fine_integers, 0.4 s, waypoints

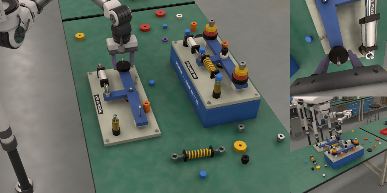R 618 -146 873, 0 0 -100, -97 26 0, 58. Base. Camera 87 -1273 1837, 36 64 -67, 87 -49 -1
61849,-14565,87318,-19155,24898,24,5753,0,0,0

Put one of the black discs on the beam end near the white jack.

61852,-14553,87061,-19147,24892,22,6953,2,4,0
